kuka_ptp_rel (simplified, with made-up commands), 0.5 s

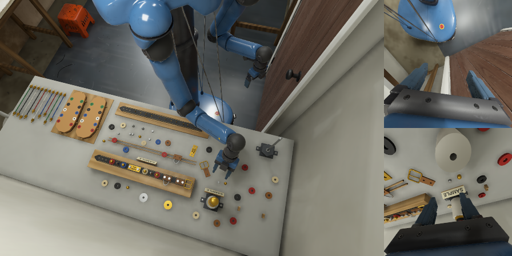R joints -8 12 104 -27 -106 64, 535 -249 909, 20 -42 -89, 91 42 0, 55. L joints 8 -30 142 0 -112 -8, 236 238 876, 0 0 -100, 0 100 0, 94. Torso joints 682. Base. Camera 607 -420 1953, -30 18 -94, 59 80 -4

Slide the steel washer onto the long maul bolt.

R: PTP_REL {A1 18.47, A2 5.57, A3 -7.41, A4 11.15, A5 -2.59, A6 3.31}
